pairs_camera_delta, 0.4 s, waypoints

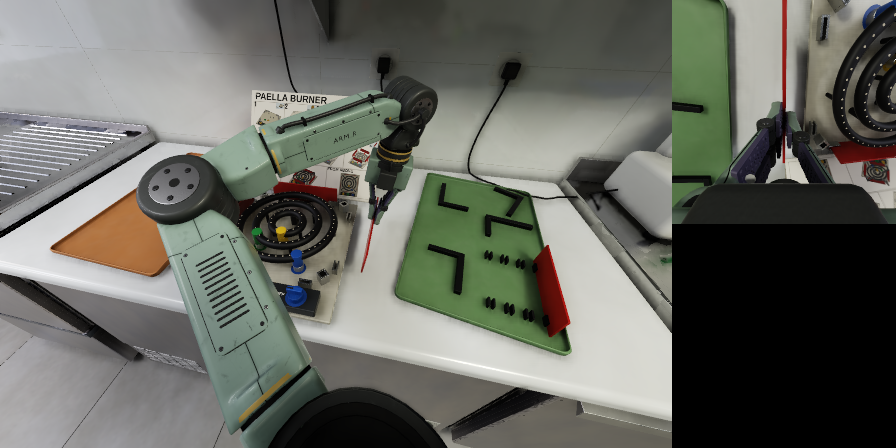R 92 -26 583, -11 70 70, -97 -24 9, 3. Base. Head 11 43. Camera 488, 0 -73 -68

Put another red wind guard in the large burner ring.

position x=-61 y=-13 z=+16 rotation rx=-0.1 ry=-1.9 rz=-0.1 grip=-3 | base forward=+0 left=+0 turn_left=+0.0 | head pan=-0.2 tilt=+0.0
